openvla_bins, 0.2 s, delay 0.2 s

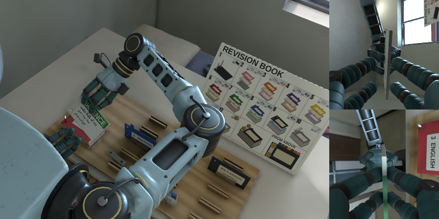R -215 -14 886, -68 69 25, 33 -1 94, 0, tips 19 -7 130, 19 8 131, -19 8 130, -19 -6 131. L -275 80 896, 73 -66 -18, 28 5 96, 17, tips 18 16 131, 19 -17 131, -19 -17 131, -19 16 131. Base. Camera 897, 9 -64 -77

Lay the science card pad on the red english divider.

127 128 128 127 128 128 0 128 128 128 128 128 128 128 128 128 128 128 128 128 128 128 128 128 128 38 128 128 128 128 128 128 128 128 128 128 128 128 128 128 128
